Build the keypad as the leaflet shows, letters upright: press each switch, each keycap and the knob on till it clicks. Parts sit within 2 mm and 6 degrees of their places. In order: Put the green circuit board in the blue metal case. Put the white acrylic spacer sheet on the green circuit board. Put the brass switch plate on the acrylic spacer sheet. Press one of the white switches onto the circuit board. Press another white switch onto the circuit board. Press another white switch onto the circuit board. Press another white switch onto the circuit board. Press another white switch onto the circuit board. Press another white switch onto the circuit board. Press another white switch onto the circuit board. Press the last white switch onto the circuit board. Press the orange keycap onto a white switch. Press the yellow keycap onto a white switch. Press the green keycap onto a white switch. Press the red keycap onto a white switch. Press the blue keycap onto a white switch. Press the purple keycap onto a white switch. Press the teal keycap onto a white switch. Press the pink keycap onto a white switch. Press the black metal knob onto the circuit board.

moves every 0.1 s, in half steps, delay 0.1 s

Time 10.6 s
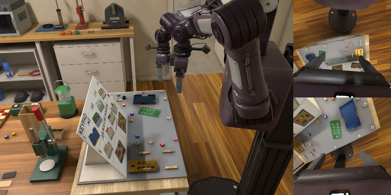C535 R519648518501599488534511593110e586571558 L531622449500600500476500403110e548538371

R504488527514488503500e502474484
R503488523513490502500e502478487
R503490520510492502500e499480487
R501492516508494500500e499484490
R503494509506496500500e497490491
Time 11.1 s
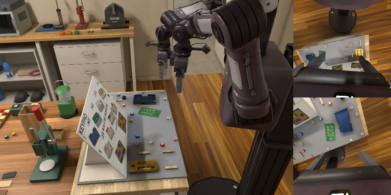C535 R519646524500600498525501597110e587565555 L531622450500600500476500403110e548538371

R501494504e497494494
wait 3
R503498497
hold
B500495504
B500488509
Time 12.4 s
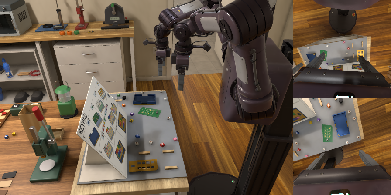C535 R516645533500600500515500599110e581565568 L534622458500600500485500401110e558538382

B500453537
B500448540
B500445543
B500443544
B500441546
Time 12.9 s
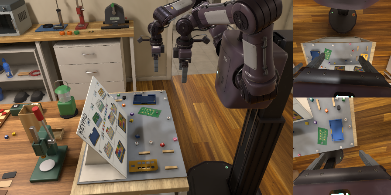C535 R508645545500600500501500600110e566565591 L537622473500600500499500400110e572538404

B500439547
B500439546
B500441545
B500442545
B500445543
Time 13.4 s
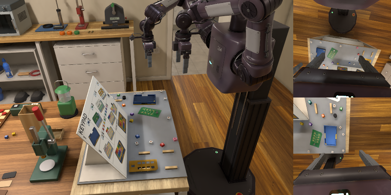C535 R497645559500600500483500599110e545564614 L538622494500600500517500401110e585538431

B500448541
B500452537
B500457534
B499462530
B499467525
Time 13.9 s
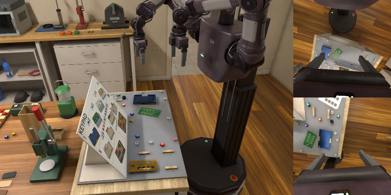C535 R484646568500600500468500595110e526564628 L535622510500600500532500405110e591538453

B499474520
B500481515
B500488510
B500494504
hold
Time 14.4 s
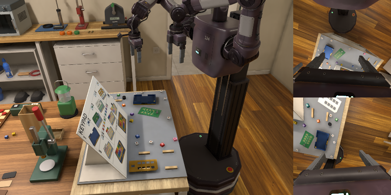C535 R480645571500600500463500593110e518564633 L534622516500600500537500407110e593538461

hold
hold
hold
hold
hold
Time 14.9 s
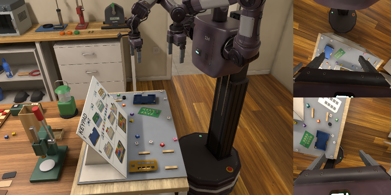C535 R480645571500600500463500593110e519565634 L534622516500600500537500407110e593538461

hold
hold
R507506485500498500500
R512516469500494500466
R517526449500482500500
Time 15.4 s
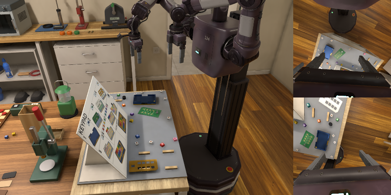C535 R481647568501600500461500592110e517564632 L534622516500600500537500407110e593538461

R522532434500466500500
R525534422500446500500
R528534417499432501500e474486425
R529532418499424501500e470500429
R528530422499420501500e468512430
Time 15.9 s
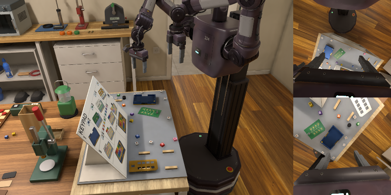C535 R488657547500600501419500559076e509562614 L534622515500600500537500407110e593538462

R523528427497418500500e478506429
R522528431499416499500
R522528434499416501500
R523528435499416501500
R520528438499414501500
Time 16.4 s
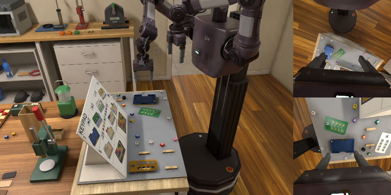C535 R493665527500600501402500481076e505563594 L534622515500600500537500407110e593538462

R519532439500414500500e504500426
R519536442500416500500e508502425
R519540445499418499500e509508429
R516546451499422499500e506516435
R515548458499432501500e503522441
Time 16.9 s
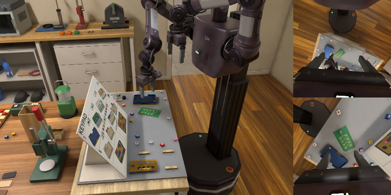C535 R498677511500600501445501416076e507564574 L534622515500600500537500407110e593538462

R512548472499454501500e493532459
R506542483497474500500e485538479
R503528494499488501500e487528490
R501512501500496500500
hold
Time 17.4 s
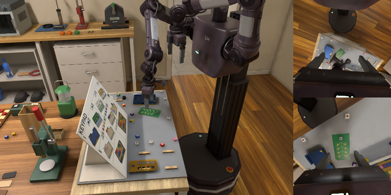C535 R499686507500600500468500405076e505571568 L534622515500600500537500407110e593538461

hold
R503498500
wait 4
R503498503
hold
hold
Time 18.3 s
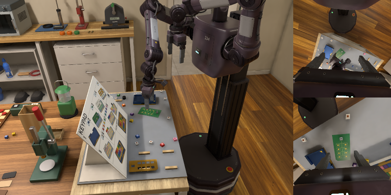C535 R500686507500600500468500405076e505571568 L534622515500600500537500407110e593538461

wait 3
R500526503
R500554503499500501500
R501560501e482550487
R500552500e480552494
R501534501e487536496
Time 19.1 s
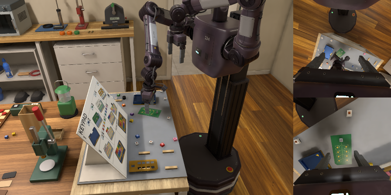C535 R499697507500600500468500405076e502581565 L534622515500600500537500407110e593538461

R501514501
R501504501
R501504501500500500460
R501504501500500500460
R501504501499500501460
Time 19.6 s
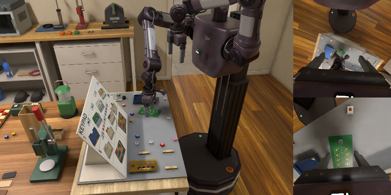C535 R499700507500600500468500405076e501582565 L534622515500600500537500407110e593538461

hold
R501504501500500500460
R501504501500500500490
R501504501499500501490
R501504501500500500490
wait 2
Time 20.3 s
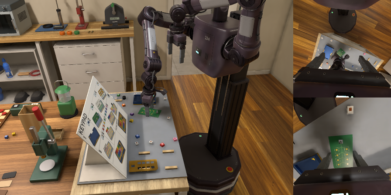C535 R499700507500600500468500405069e501582565 L534622515500600500537500407110e592538461

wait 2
R501486501
R503466503500504500500
R500452508500520500500
R500450517500542500500
R497460525500566500500
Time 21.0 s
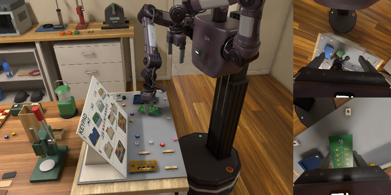C535 R499693508500600500457500410069e501578570 L534622515500600500537500407110e593538461

R497474531500584500500
R497484534500592500500
R495488532500594500500
R495492532500594500500
R497492534500594500500e488514539
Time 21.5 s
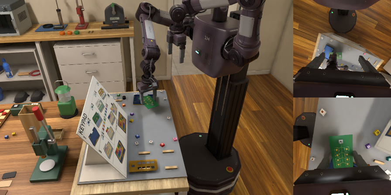C535 R497687516500600500404500471069e497581583 L534622515500600500537500407110e593538461

R497494534500594500500e491514537
R497496534500594500500e491518537
R497498531500594500500e491520537
R495500532500592500500e493520535
R495502532500592500500e494522537
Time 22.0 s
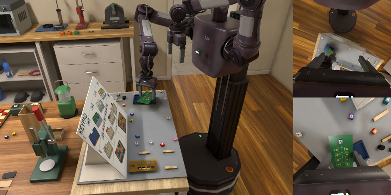C535 R496686525500600500418500558069e494586594 L534622515500600500537500407110e593537461

R498502533500592500500e495522535
R498504530500588500500e497520531
R497506525500578500500e498518527
R498508521500560500500e498518521
R500506514500544500500e498512513
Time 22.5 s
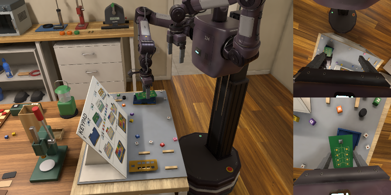C535 R495688534500600499490501600069e494591603 L534622515500600500537500407110e593538461

R500506508500526500500
R501506504500510500500 L503500500
hold
hold
R503498500500500500500
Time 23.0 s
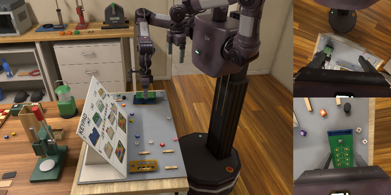C535 R494689535500600499503501600069e493592604 L534622516500600500537500407110e592537461

hold
hold
hold
hold
R503498497
hold
hold
hold
R501500501
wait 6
R494508500
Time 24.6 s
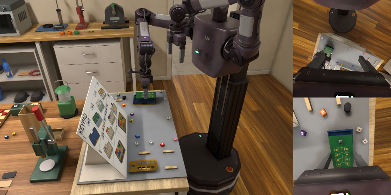C535 R494689535500600499503501600069e493592604 L534622516500600500537500407110e592537462

R487518498
R490522498
R497520500
R501516501
R503514500
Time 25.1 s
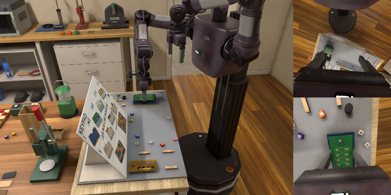C535 R492695535500600500503500600069e493595603 L534622515500600500537500407110e592537462

R503512500
R503508500
hold
hold
R501500501500500500510
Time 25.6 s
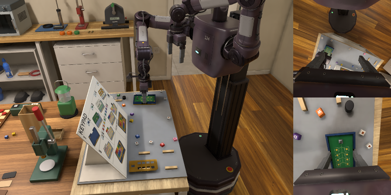C535 R492696535500600500502500600069e493596602 L534622515500600500537500407110e592537461

R501498501500500500508
hold
R501498499
hold
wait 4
R501480501
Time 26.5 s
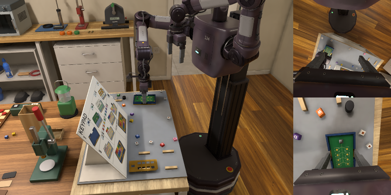C535 R492696535500600500502500600077e493596602 L534622516500600500537500407110e592537462

R494462500500496500500
R472454500500482500500
R443454502500464500500
R415460502500446500500e506468489
R395470502500434500500e505468473
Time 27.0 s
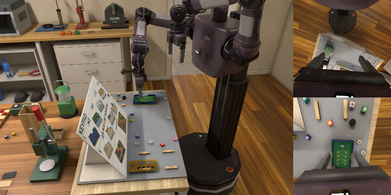C535 R480685535500600500476500597077e494589603 L534622516500600500537500407110e592538462

R390480502501430501500
R388486503501428501500
R387492502499426501500
R387496502499428501500
R397504503500434503500e498528426
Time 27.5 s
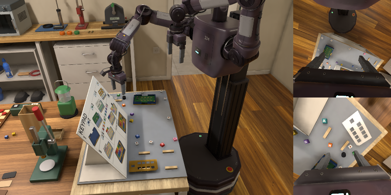C535 R448682536501600500420501560077e494586589 L534622516500600500537500407110e593537462

R409508502500440503500e498550424
R431514504501452501500e501556429
R452516502500466500500e505552434
R476512501499482501500e505540459
R494506500500494503500e502522482
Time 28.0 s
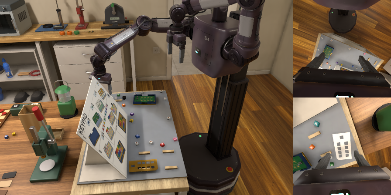C535 R430686536501600500403501525077e495598573 L534622515500600500537500407110e593537461

Re503512489
R504500501
hold
hold
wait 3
R506498503
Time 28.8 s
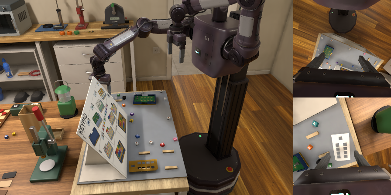C535 R430686536500600500403500525077e495598573 L534622515500600500537500407110e593538461

hold
hold
hold
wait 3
R507526496
R507552493
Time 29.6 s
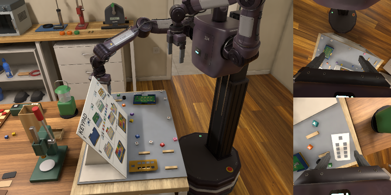C535 R430687536500600500403500525077e495600573 L534622516500600500537500407110e593538461

R506558497
R503546500
R504530501
R504514501
hold
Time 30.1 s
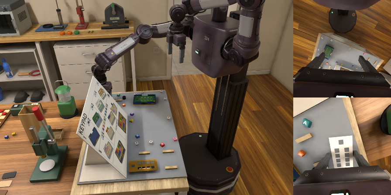C535 R430700535500600500403500525077e495607570 L534622515500600500537500407110e593538461

hold
R504500501500500500460
R504498501500500500460
R504498501500500500460
hold
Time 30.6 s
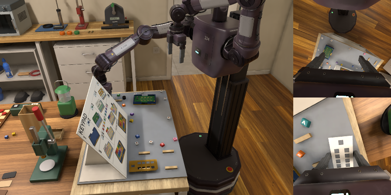C535 R430700535500600500403500525076e495608569 L534622515500600500537500407110e593538461

R506498503500498500460
R506498503500498500490
R504498501500500500490
R504500501500502500490
hold
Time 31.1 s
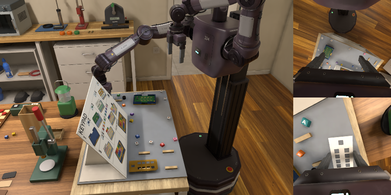C535 R430700535500600500403500524070e496608569 L534622516500600500537500407110e593538461

hold
hold
hold
R507482501
R510466502500502500500
R524452504500512500500
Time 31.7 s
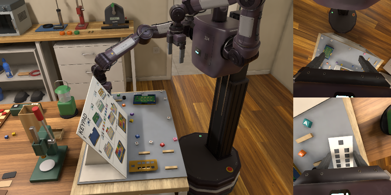C535 R430697535500600500403500525070e495605571 L534622515500600500537500407110e593538461

R545448503500524500500
R572454502500540500500
R595464502500554500500
R602474501500560500500e498478572
R602482498499562499500e502478551
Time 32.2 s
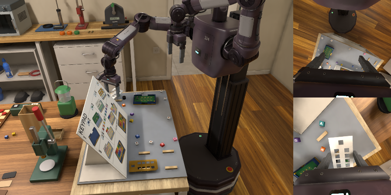C535 R450686536499600500422499562070e492594593 L534622516500600500537500407110e593538461

R605488498500562497500e504484541
R605494498500562497500e505484534
R605498501500562497500e504492524
R603502500501560499500e504488516
R595506499500556500500e503494509
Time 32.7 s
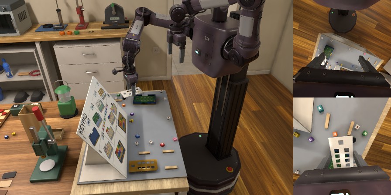C535 R478684535499600500469500595070e494589603 L534622516500600500537500407110e593538461

R585510501500552497500
R568514501500540497500
R547514499500528500500
R525510500500516500500
R511508500
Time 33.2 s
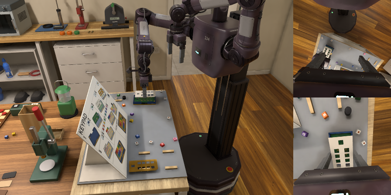C535 R494688535500600500502500600070e494592604 L534622516500600500537500407110e593538462

hold
hold
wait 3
R500498497
hold
hold
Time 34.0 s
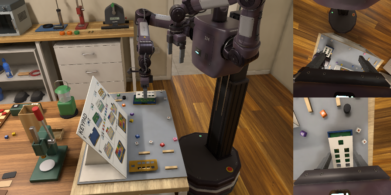C535 R494688535500600500503500600070e493593604 L534622516500600500537500407110e593538462

hold
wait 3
R492510500500502500500
R484520501
R490522501
R499522499
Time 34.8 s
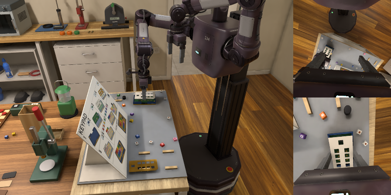C535 R491692535500600500504500600070e493595603 L534622516500600500537500407110e593538462

R501520499
R503516500
R503510500
R503504500
hold
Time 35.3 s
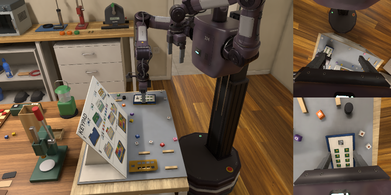C535 R491696535500600500504500600070e493597602 L534622516500600500537500407110e593538462

R501500501
hold
hold
R503500500500500500510
hold
R503498500500500500508
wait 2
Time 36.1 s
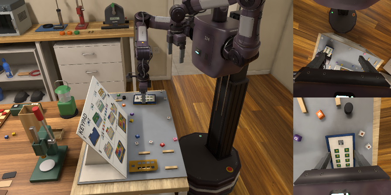C535 R491696535500600500503500600080e493597602 L534622516500600500537500407110e593538462

hold
hold
hold
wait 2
R500480500 L497508486
R499460504 L490518470500496500500
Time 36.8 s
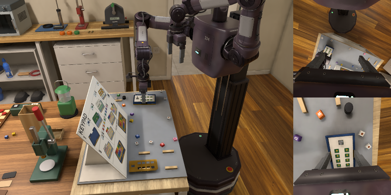C535 R491693535500600500503500600078e493596603 L533623513500600500537500407110e593538461

R491442517e510460521 L482526450500490500500
R483430537e518442536 L477532433500484500466
R465428565e526448561 L470540418500470500500e475526457
R451434587e532468581 L464544406499458501500e471534450
R444446600e535482584 L460544402499448501500e474536453
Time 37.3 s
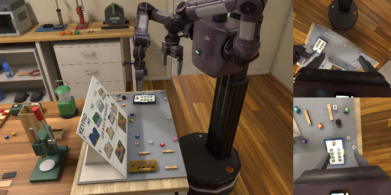C535 R483677549500600500503500600078e499584618 L525632494501600500557500418102e588543452

R441456606e540478573 L460540402499440501500e475542452
R440460607e540482564 L463538402499434501500
R440462607e535494555 L467538404499432501500
R442464607e531500546 L466536408499428501500
R441464606 L464536409499426501500
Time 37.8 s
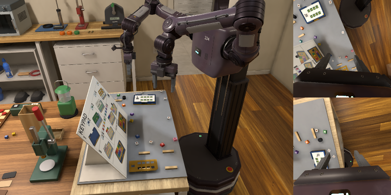C535 R464665582500600499503501600078e510582637 L513645466501600500597500474076e583553441

R448466593 L466534411499424501500e472550466
R457468576 L467534412499424501500
R470474555e506488500 L468538413500422500500
R481480535e503482494 L468538413500422500500
R491488517e499488493 L470538418499422501500
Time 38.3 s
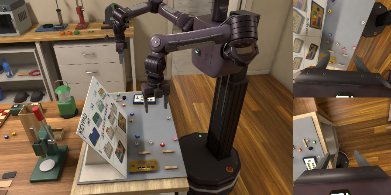C535 R455658598500600499503501600078e515580641 L504654444501600501592499540076e577565434

L470540421499422501500
L468542422499422501500
L470546423499422501500
L472552426499422501500
L474558430499424501500
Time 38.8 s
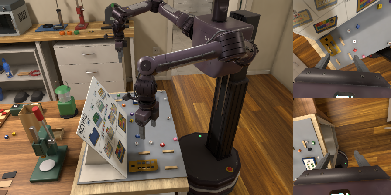C535 R455658598500600500503500600078e515580641 L496667422501600501538499592076e568578432

L477564439499434501500
L481568452499446501500
L486562472499466504500e473558504
L493550487500482503500e483548503
L500528494e486530506
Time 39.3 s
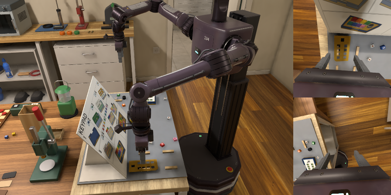C535 R455658598500600500503500600078e515580641 L491685410500600501495499600076e560593433

L500512500
L501502501499500501500
L503500503
hold
hold
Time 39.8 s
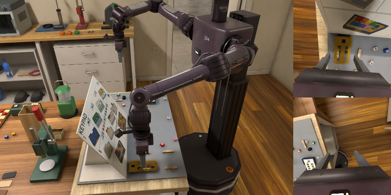C535 R455658598500600500503500600078e515580641 L491687410500600500495500600076e560594433

hold
hold
L504498501
L507496501
hold
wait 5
